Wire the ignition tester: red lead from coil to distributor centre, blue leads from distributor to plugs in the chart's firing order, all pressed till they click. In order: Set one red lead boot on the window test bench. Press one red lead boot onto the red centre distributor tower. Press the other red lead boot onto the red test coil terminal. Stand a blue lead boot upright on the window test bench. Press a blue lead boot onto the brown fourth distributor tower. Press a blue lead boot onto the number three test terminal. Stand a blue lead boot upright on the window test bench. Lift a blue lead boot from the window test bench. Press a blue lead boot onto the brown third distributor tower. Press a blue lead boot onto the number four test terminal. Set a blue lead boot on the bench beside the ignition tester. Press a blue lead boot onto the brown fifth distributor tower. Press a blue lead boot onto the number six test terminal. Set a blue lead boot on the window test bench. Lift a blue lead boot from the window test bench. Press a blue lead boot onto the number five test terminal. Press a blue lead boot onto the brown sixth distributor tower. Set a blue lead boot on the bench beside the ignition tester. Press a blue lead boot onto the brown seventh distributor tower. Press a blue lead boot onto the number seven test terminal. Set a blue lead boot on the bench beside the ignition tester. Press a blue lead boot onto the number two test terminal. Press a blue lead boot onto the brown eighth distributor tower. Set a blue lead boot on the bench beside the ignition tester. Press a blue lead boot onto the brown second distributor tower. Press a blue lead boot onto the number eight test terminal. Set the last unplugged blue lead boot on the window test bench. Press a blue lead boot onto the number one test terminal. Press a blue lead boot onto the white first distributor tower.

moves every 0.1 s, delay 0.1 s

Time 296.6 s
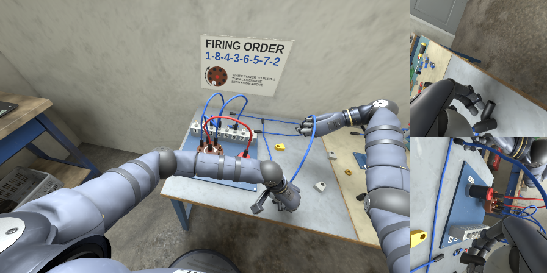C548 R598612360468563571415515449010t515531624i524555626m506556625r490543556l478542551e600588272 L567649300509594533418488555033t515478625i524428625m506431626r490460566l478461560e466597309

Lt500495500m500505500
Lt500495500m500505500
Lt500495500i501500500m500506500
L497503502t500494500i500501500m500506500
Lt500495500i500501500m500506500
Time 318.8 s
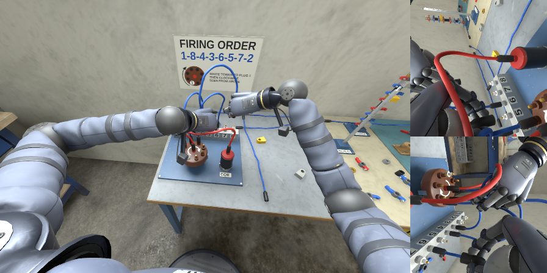C548 R522598366489571569402502482010t515531624i524555626m506556625r490543556l478542551e583596278 L495605351486572568401496484009t514468625i524443626m506445625r490457556l478458551e399575309

R478524517 L500521498
R479521516 L500516498
R480520516 L500514498
R481518516 L501510499
R482518515500501500500 L501508499
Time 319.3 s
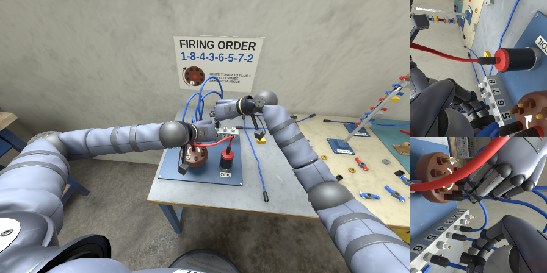C548 R511610375490571570401502483010t515531624i524555626m506556625r490543556l478542551e573597281 L495614350486572568401496484009t514468625i524443626m506445625r490457556l478458551e399579307

R484516515 L501506499
R485516514 L501505499
R486514512 L501503499
R489511510e490494506 L501502499
R492508508e496492506
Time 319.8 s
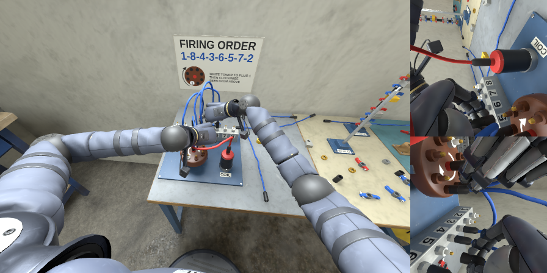C548 R503618382490571570401502484010t515531624i524555626m506556625r490543556l478542551e564594285 L496616350486572568401496484009t514468625i524443626m506445625r490457556l478458551e399581307

R495505506e498494504 L501501499
Re498497502
R499500500
hold
hold
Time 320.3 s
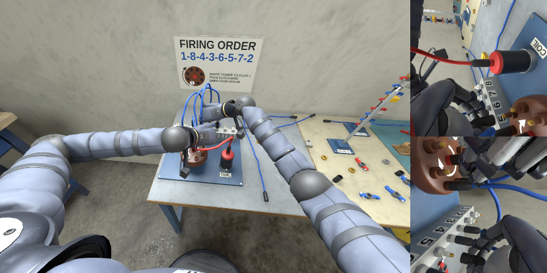C548 R502619384490571570401502484010t515531624i524555626m506556625r490543556l478542551e563593286 L496617350486572568401496484009t514468625i524443626m506445625r490457556l478458551e399581307

L500500501
hold
R500501500 L500501501
R500503501e503498501 L500503500
R500505501e504497501 L500505500
R501506501e504498501 L501507500500500499500
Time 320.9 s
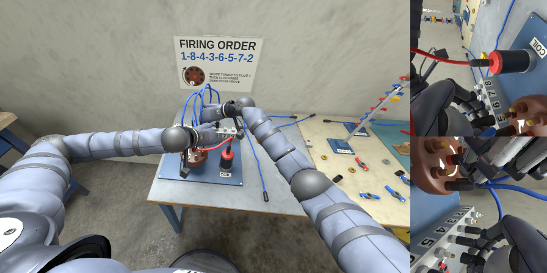C548 R502620384490571570401502484010t515531624i524555626m506556625r490543556l478542551e564592287 L496618350487572568401496484009t514468625i524443626m506445625r490457556l478458551e399581307

R501508500e502500499 L501509500
R501509500 L500509500
R500509500 L500509501
R500509500 L500510500
R500507500 L500508500
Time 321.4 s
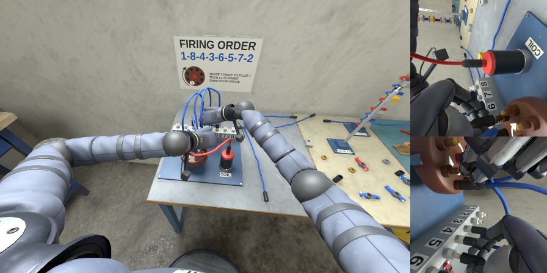C548 R502625384490571570401502484010t515531624i524555626m506556625r490543556l478542551e564593286 L496622350487572568401497484009t514468625i524443626m506445625r490457556l478458551e399584306

R500505500 L500506500501500500500
R500504500
hold
hold
R501505501 L499504500
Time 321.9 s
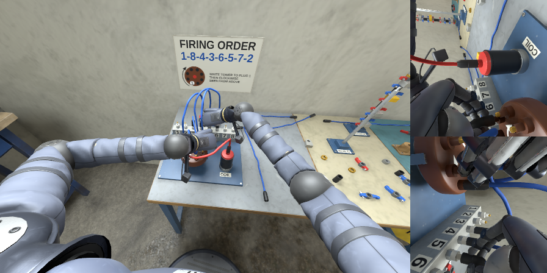C548 R502626384490571570401502484010t514531624i524554626m506556625r490543556l478542551e564593286 L496624350487571569401497484009t514468624i524443626m506445625r490457556l478458551e399585306

R502508502t504529489i496484494m500487494r500500501e501499500 L498508500499500499500t504470488i496516493m499512494r500500501l500500501
R503512503498501501500t506541480i494478490m499482489e501497502 L497512501498500498500t507459479i495522490m499518490
R504516504497501502500t506541479i495477489m499481489e500497502 L495515502498500498500t507458479i495523490
R506520505497500502500t507541479r500500499e497498502 L494518503498500498500i496523489r500500499
R507524507497500501500e495499502 L493521504497500498500t509459479l500500499
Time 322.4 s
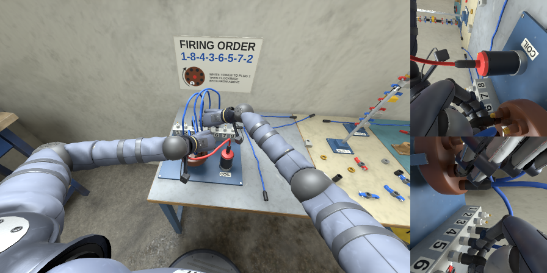C548 R502628386488571569401498484008t512532624i523554626m505556625r490543557l478542551e564592289 L496626351490572569401501485007t511466624i523442626m505445625r490457557l478458552e398586305

R506521508e496498502 L493520504t509459478i495525488m500519489
R507519508e499498502 L493518504
R505516507499501497500 L495515503497499502500
R503513504500501496500 L498511502498499504500
R501510503501501496500 L500508501499499505500
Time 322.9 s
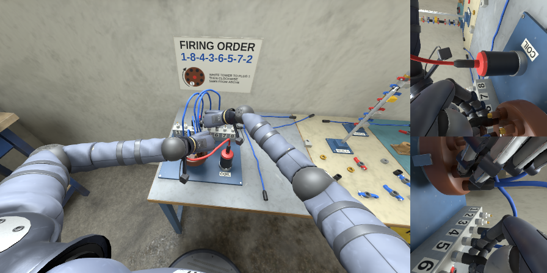C548 R502628385488571570401499484008t512532624i523554626m505556625r490543556l478542551e565591289 L496627352491572569401501485007t510466624i525443626m505445625r490457556l478458551e398586305

R499507502501500497500 L501506501500500505500
R499507501500500498500 L501505500
L500505500499500501500
hold
hold
Rt507540480i496478489m500483490 Lt509458479i493523490
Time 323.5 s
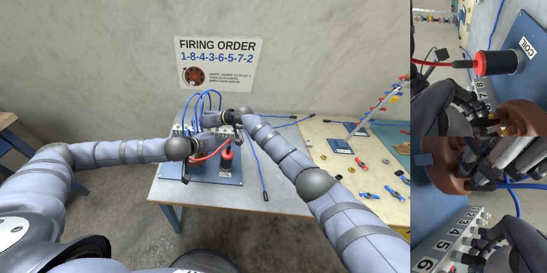C548 R502628384490570571401501484008t513531624i523554626m505555625r490543556l478542551e566591287 L496626351487571569401498484007t511467624i525444626m505445624r490457556l478458551e399586305

R500506502t503520493i499489496m500491496 Lt508463482i494519491m500516491r500500501l501500501
R500505501t500499500i499500500m499500500 L500504500t506481493i497507496m501504496r500501502
R500504500t500499500i499502500m499501500 L500503499t504500499i497493499m501491500r500503506l501503505
R501501499t500498500i499503500m500503500 L500500498t504506500i497487501m501488501r500502505l500502505
R502496495500500500500t501498499i500504500m500505500 L501495495t505508500i499488500m500488501r500501504l500502505
R503490491t501494499i500513499m500511500r500498502l500499501 L502490493501500499500t504507500i499492500m500493501r500500502l500501504e499495502
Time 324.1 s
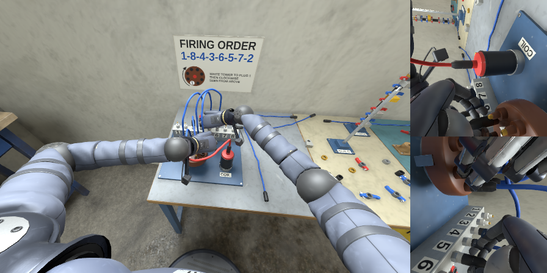C548 R502628382490571570401502484015t512527624i522557626m505558625r490543556l478542551e568592286 L496626349487572568401497484022t514472624i525434626m506434625r490459562l478461556e400586304

R505485487t502495500m501510501r500499504l501497503 L502485492t502504500i499498500m500498500r500500502l500500504
R508483484t502499501i501508500m501506501r500497505l500498505 L502482491t500500501m500501500r500500502l501500504
R512482481r500499506l500499503 L502479493t499498500r500500502l501500502
R516479480t501503500i501500500m501500500l500500502 L501478496t499498500r500500502
R519477479r500500504l501500502 L500475499r500500502l500500499
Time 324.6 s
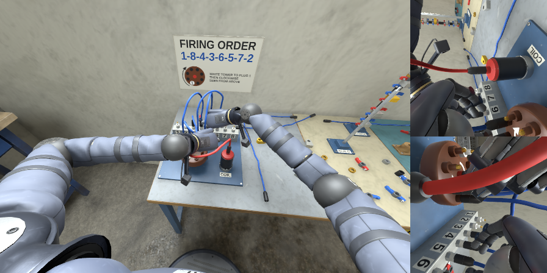C548 R508618374490570571401502485027t515525625i523567626m506567626r490540563l478539556e580592282 L497616345488571569401498484026t515474624i524432626m506433625r490460565l479461560e400582307

R522476478 L500473501
R525474478500499501500r500500502l500500502 L500471502
R527472478l500500502 L499469502
R529471478500499500500e532488486 L500466503
R530469478 L500465503
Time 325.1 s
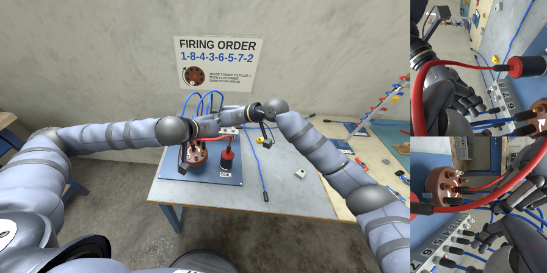C548 R521604362489570571401501484026t515526624i524567625m506567625r490540566l479539559e596589275 L497600346488571569401498484026t515474624i524432626m506433625r490460566l479461560e400575310

R531467478500499500500l500500501 L499463503
R532465479 L499461503
R533464480499499500500 L499459504e503476508
R534464481499498500500 L500458504
R535465481 L501457503500501501500
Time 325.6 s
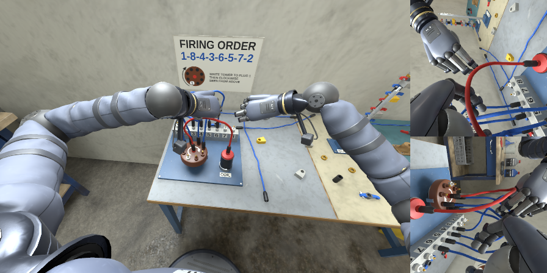C548 R538585350487570570402501481026t515526624i524567625m506567625r490540566l478539560e611581266 L497579348488571569401499484026t515474624i524432626m506433625r490460566l479461560e402564315

R535467482498500499500 L503457500501503501500
R532473482495501499500 L506461497502505501500
R527483482493501499500 L509468493502507502500
R522495482491502499500 L514478489503509503500
R517505482490503498500 L518488485504512503500
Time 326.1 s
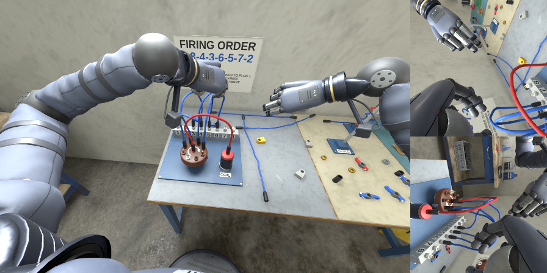C548 R555574339490577562401501483026t515526624i524567625m506567625r490540566l478539560e619573259 L502559345495568573400495497026t515474624i524432626m506433625r490460566l479461560e408554319

R510516483488504498500 L521499481504515503500
R505524484486504498500 L523508478505516503500
R501529485485504498500 L523514477505516503500
R501530486486504498500 L523516478505516502500
R501531486486504499500 L524516478506516502500
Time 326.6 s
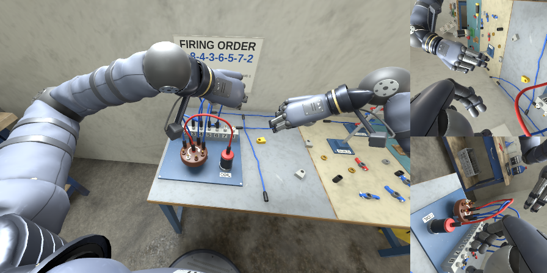C548 R558587330496590544401501490026t515526624i524567625m506567625r490540566l478539560e621575255 L514563335512562578403489523026t515474624i524432626m506433625r490460566l479461560e413556321

R501531486486505499500 L524516477506516502500
R500531486486505499500 L523516477506516501500e509509503
R500530486486504499500e501505496 L523516477506517501500e509508502
R500531486486504500500 L523516478506517500500
R501531487487504500500 L523516478506516500500
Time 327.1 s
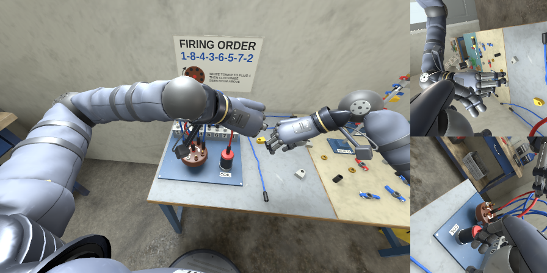C548 R558604322500598519400500498026t515526624i524567625m506567625r490540566l478539560e621578252 L527572322534553578415483549026t515474624i524432626m506433625r490460566l479461560e420561323

R501533487487504500500 L523516478506516500500
R501534488488503500500 L523515478506516499500
R500538489489503500500 L523514479506516499500
R500540491491503500500 L522513479505516499500
R500537494494502501500 L520510482505515498500
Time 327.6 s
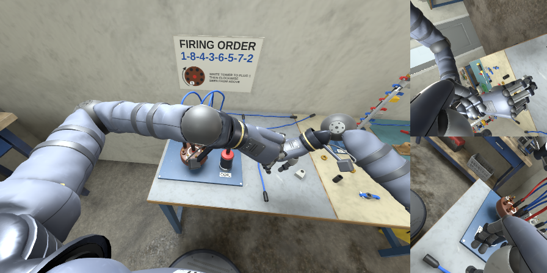C548 R558623315500600498400500504026t515526624i524567625m506567625r490540566l478539560e620585250 L541579310557544570432477570026t515474624i524432626m506433625r490460566l479461560e427567323

R500532495496501501500 L517508485504512498500
R500525497497501500500 L512506489503509499500
R500519498 L508504492502506499500
R500510499 L504502496
L501501498500501500500
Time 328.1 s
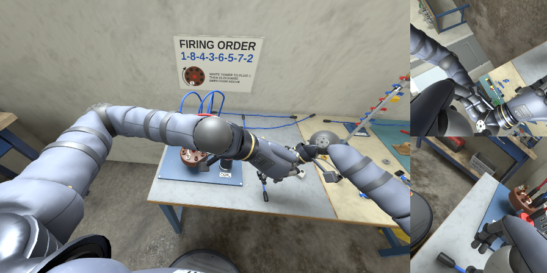C548 R558636313499600493400500506026t515526624i524567625m506567625r490540566l478539560e618589248 L547582305568539563443475578026t515474624i524432626m506433625r490460566l479461560e431569324

hold
hold
R499507497500501500500m500499500
R499515493t500501500i500499500m500499500
R498523488500502500500m500500499e503504490
R498528487500503500500m500501500 L500499500
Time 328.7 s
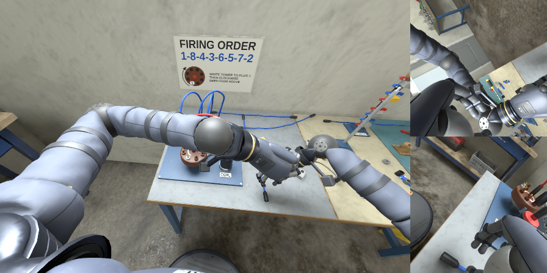C548 R558640311499600493400500507025t515527624i524567625m506566625r490540566l478539560e618591246 L547582304568539562443475578026t515474624i524432626m506433625r490460566l479461560e431569324

R498528489m500501500
R498526493500501500500
R499520497
R500513499
R500506500
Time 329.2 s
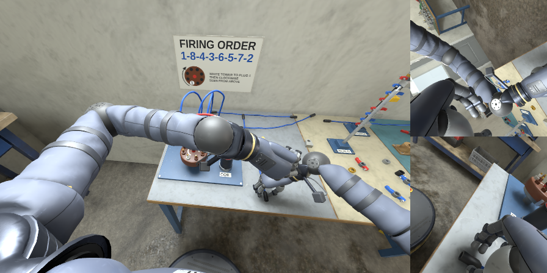C548 R557653307499600493400500510025t515527624i524566625m506567625r490540566l478539560e617594242 L547581305568539562443475578026t515474624i524432626m506433625r490460566l479461560e431568324

hold
hold
Rt500503500i500496500m500496500
Rt500504500
Rt500504500i500495500m500495500
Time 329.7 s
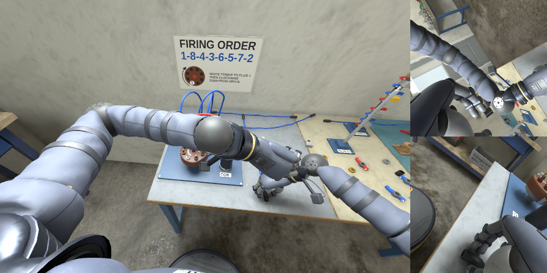C548 R557654307499600493400500510020t515529624i524564625m506564625r490540566l478539560e617595242 L547582305568539562443475578026t515474624i524432626m506433625r490460566l479461560e431568324

Rt500504500i500495500m500495500
Rt500504500i500495500m500495500
R500501500t500499500i500495500m500495500
Rt500501500i500499500m500499500
Rt501510497i499496498m500497498r500500499l500500499
